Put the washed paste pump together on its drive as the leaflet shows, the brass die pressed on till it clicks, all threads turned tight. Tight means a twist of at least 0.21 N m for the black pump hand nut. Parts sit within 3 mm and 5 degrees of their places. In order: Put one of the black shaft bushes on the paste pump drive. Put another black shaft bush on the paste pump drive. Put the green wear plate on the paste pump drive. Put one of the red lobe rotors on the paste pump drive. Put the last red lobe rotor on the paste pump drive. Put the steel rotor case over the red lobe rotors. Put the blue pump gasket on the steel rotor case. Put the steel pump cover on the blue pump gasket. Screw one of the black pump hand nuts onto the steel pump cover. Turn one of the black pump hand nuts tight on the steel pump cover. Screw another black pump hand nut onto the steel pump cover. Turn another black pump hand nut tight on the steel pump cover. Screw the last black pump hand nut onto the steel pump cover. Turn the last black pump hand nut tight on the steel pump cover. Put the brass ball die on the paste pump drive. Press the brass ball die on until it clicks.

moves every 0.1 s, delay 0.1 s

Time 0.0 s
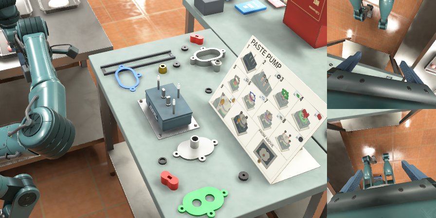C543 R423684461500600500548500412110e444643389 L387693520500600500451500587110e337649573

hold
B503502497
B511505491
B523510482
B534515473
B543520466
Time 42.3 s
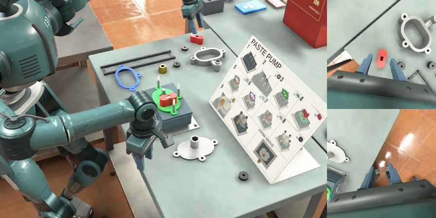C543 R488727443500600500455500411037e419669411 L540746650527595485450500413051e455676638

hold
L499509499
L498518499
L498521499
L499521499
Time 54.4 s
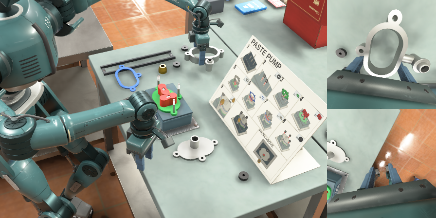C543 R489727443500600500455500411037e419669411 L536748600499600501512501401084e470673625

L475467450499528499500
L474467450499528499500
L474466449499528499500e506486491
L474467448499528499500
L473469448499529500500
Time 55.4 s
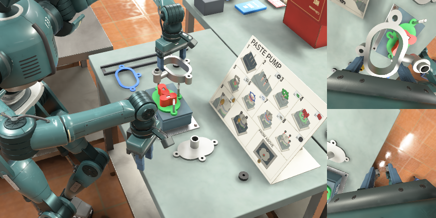C543 R489727443500600500455500411037e419669411 L508722544500600501418501443084e478661611

L487503477499512500500e507500486
L494501489499506500500e503500494
Le500499500
L500497499
L500496499498500500500
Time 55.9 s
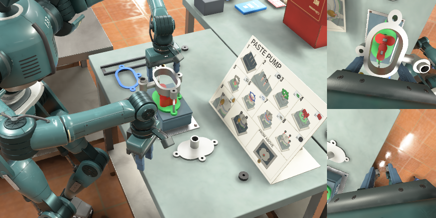C543 R489727443500600500455500411037e419669411 L502724534500600501408501462084e481660604

hold
L500497500
L500499499498499500500
L500502498497499500500
L499503499
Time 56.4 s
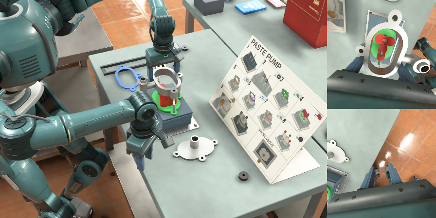C543 R489728443500600500455500411037e419669411 L502725533500600499408500461084e481661605

L499503500498500500500
L500502500
L500502500
L500502499
L499503499
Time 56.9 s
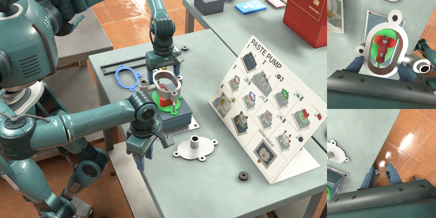C543 R489728443500600500455500411037e419669411 L502728533500600498408500461084e481663605

hold
hold
hold
hold
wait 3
L500505500
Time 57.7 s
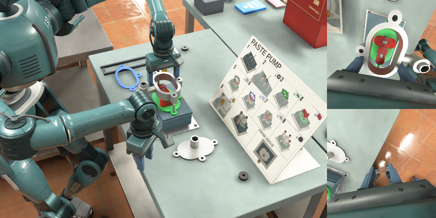C543 R489728443500600500455500411037e419669411 L502730533500600498408500461084e481663605

L500515500
L499521500
L500519499
L499514499
L499508499
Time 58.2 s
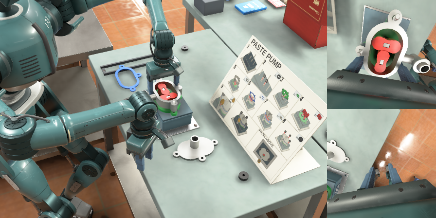C543 R489728443500600500455500411037e419669411 L502739533501600498408500461084e482667604

L500503499
hold
hold
hold
L500501500499500501512
hold
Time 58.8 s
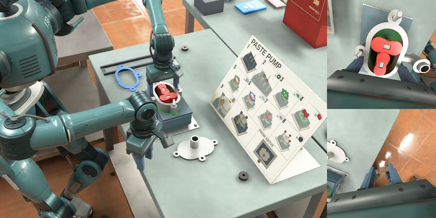C543 R488727443500600500455500411037e419669411 L502741533501600499408500461084e483668604

hold
L499501500
L499495500500500500500
L499486500e498490502
L499475501
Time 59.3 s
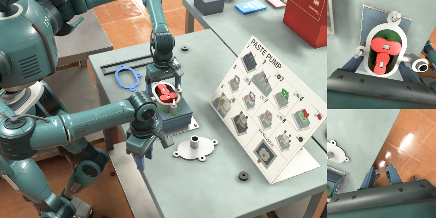C543 R488728443500600500455500411037e419669411 L502740533500600498408500461096e483668604

L499466501
L494464509501500500503
L484467522502500501500
L474479534503500501504
L467496541503501501500
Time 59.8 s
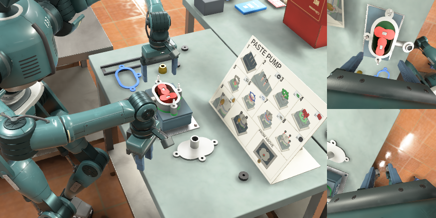C543 R488727443500600500455500411037e419669411 L495722541500600500408500461102e477661613

L465511545504501501503
L464520545504500501500
L465526544504500501500e468516537
L467531542504500501500
L471534536503500501500
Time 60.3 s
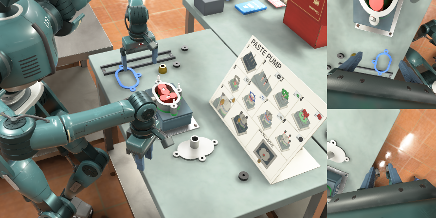C543 R488727443500600500455500411037e419669411 L476733565499600506408501462105e460670634

L475536530503500501500
L481532523
L487523516
L493513509501500500500
L497506504
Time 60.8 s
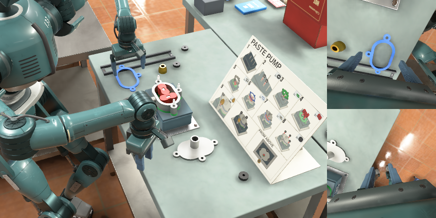C543 R488727443500600500455500411037e419669411 L467747576498600509408501462105e450676641

hold
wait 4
L501500500
hold
hold
hold
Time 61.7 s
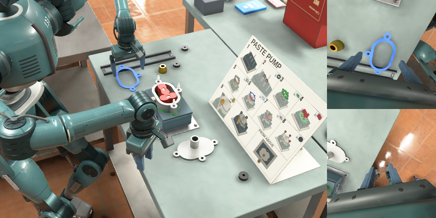C543 R488727443500600500455500411037e419669411 L467748577498600509408502462105e449677642

L500507498500500501500
L500515495499501501500
L500520495499501501500
L499521496499500501500
L500518497
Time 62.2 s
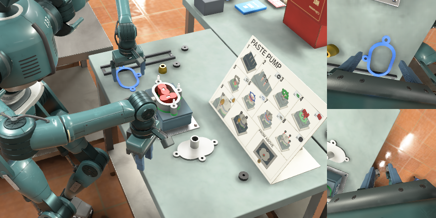C543 R488727443500600500455500411037e419669411 L467755575497600508407500463105e452677640

L500514499
L500508500
hold
hold
L499500500500500500460
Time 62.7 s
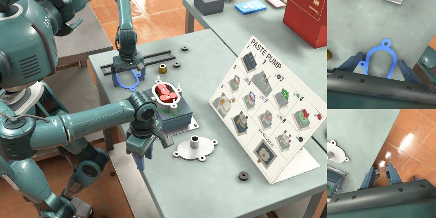C543 R488727443500600500455500411037e419669411 L467760575497600508407500462105e455677638

L499500500500500500460
L500500500500500500460
L500500500500500500460
L500500500500500500460
L500500500500500500490
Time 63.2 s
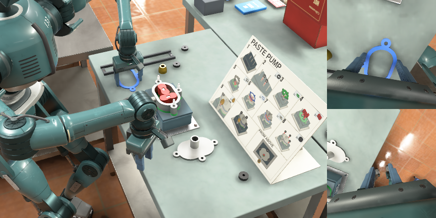C543 R488727443500600500455500411037e419669411 L467760575497600508407500463083e455677638

L500500500500500500490
L500500500500500500490
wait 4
L501490498
L503479496
L510469488499500500500
L516462479
L521458472499500500500
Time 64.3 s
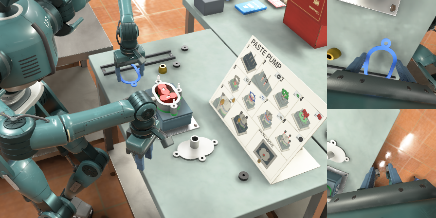C543 R488727443500600500455500411037e419669411 L471747569497600507407499462083e457675636

L523456469499500499500
L524454468499500499500
L525456468499500499500
L527464464498500500500e524478470
L530474460498500500500
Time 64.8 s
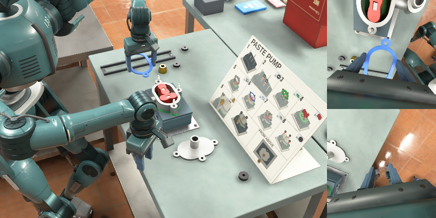C543 R488727443500600500455500411037e419669411 L483726553498600505407500462083e469667625

L533489456498500499500
L535502453497500498500
L534508455
L530509460498499499500
L523508470498499499500
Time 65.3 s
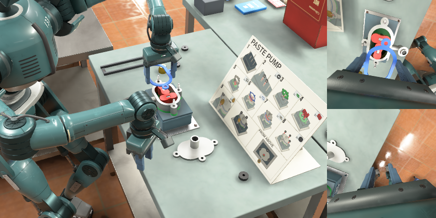C543 R488727443500600500455500411037e419669411 L503723528499600501408499462083e484662598

L515506481
L508504492
L503502498499500499500
hold
hold
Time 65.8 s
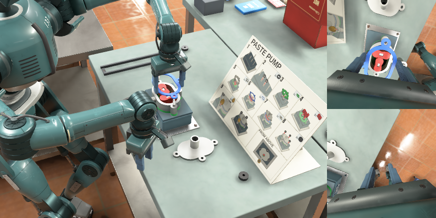C543 R488727443500600500455500411037e419669411 L507725522500600500408500461083e485663594

hold
hold
L499500501
hold
hold
L500500500
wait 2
L500504500
L500507500501501500500
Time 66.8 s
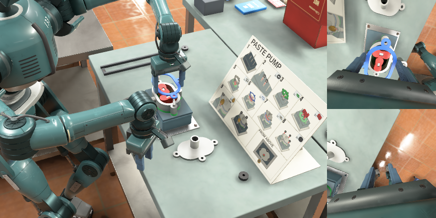C543 R488727443500600500455500411037e419669411 L507725523500600500408500461083e485663594

L500507500e501499496
L501506499
L501505499
L500505500
L500505500
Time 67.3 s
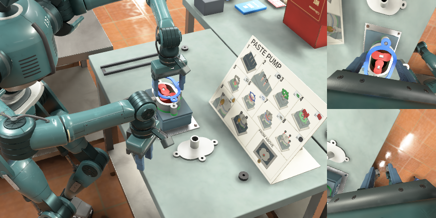C543 R488727443500600500455500411037e419669411 L507729522500600500407500462083e486664593

L500506500
L500504500
hold
hold
L500506500
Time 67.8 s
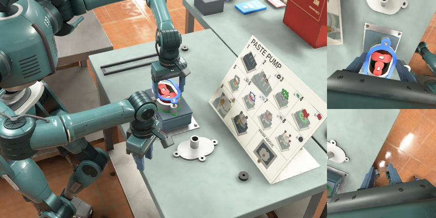C543 R488727443500600500455500411037e419669411 L507730522500600501407500462083e486665593

L500512500
L500512500
L500509500
L500505500
hold
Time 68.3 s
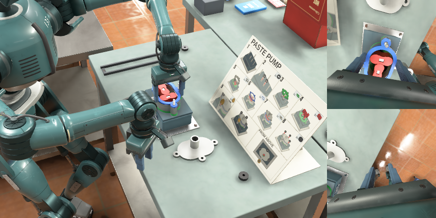C543 R488727443500600500455500411037e419668411 L507735522500600500407500462083e486667592

hold
L500504500500499499513
hold
hold
hold
L500494500
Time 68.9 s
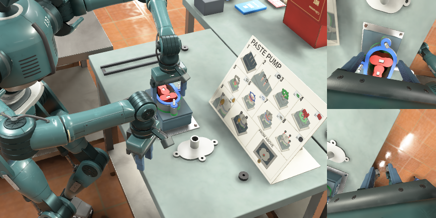C543 R488728443500600500455500411037e419669411 L507736522500600500408500462096e486667593

L500484500
L503476495500497500492
L509472487500490500500
L516480475500482500482
L523495463500474500500
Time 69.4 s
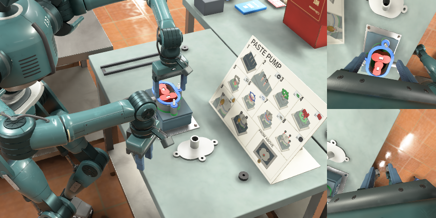C543 R488727443500600500455500411037e419669411 L510725519500600500412500452084e487663587

L526513457500469501486
L526528457500468501500
L525535460500470500492
L523535463500473499500
L519529469500478499497
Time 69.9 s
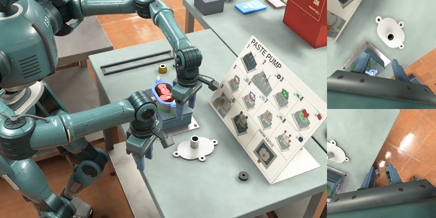C543 R488727443500600500455500411037e419668411 L523736497499600501451500413057e487672558

L513521478499484499500
L508513487499490499500
hold
hold
hold
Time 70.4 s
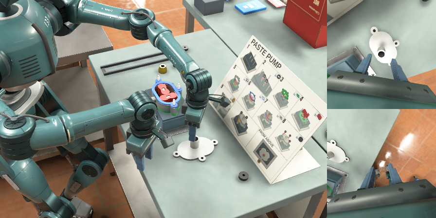C543 R488727443500600500455500411037e419669411 L528744488500600500470500404054e484677548

hold
hold
hold
L501500499
hold
hold
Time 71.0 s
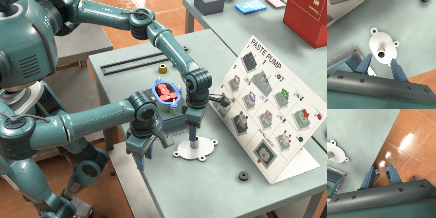C543 R488727443500600500455500411037e419669411 L529744488500600500470500405054e484677547

hold
L501510501
L502520502500500501500
L502524501
L501523500
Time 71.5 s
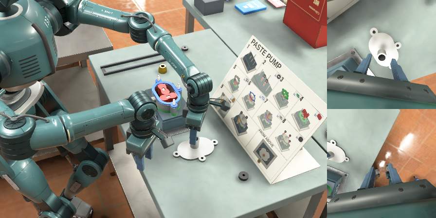C543 R488727443500600500455500411037e419669411 L529750489499600500470500405054e484681546

L500520500
L500517500
L500510500
hold
hold
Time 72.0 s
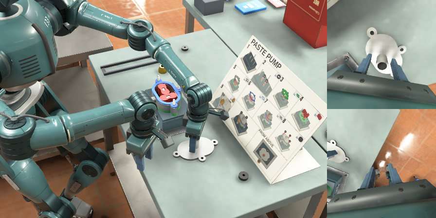C543 R488727443500600500455500411037e419669411 L529757488500600500470500405054e482685544

L501500500500500500460
L501500500500500500460
L500500500500500500460
L500500500500500500460
L500500500500500500466
hold
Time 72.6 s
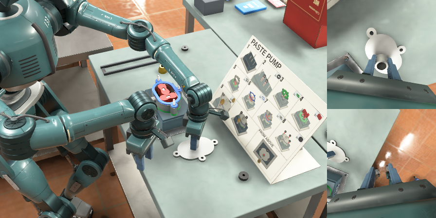C543 R488727443500600500455500411037e419669411 L530757488500600500470500405029e482685543

L500500500500500500500
hold
hold
L500489502499499500500
L500477506499496500500
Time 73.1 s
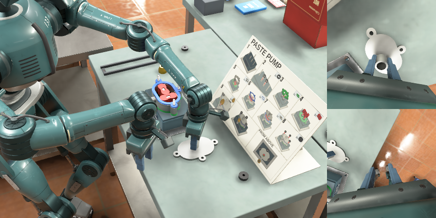C543 R488728443500600500455500411037e419669411 L529757489500600501470501405029e483685544

L502462517499487500500
Re500499500 L501452529500477500500e513466540
L502448539500471500500e511463548
L501449544500467500500e506466551
L501452547500463500500e501468550
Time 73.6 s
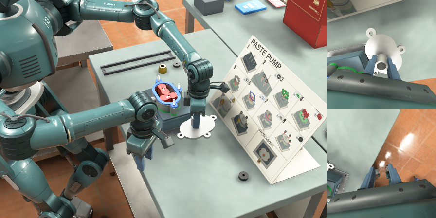C543 R489728443500600500455500411037e419668411 L530739500500600500500500400029e488672560

L496456547500461500500
L477464537500458500500
L457473525500456500500
L449487519501457500500
L450499517500460501500
